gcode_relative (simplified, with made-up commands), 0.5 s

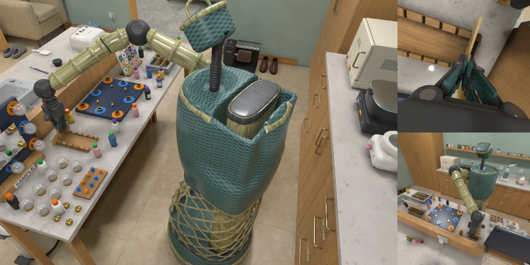R 682 388 54, 0 1 -100, 93 38 0, 3. Base. Camera -458 755 1015, 43 -57 -70, -78 -63 2

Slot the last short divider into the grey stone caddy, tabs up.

G91 G1 X1.2 Y-6.6 Z77.5 A0.0 B0.0 C1.0 S0.0
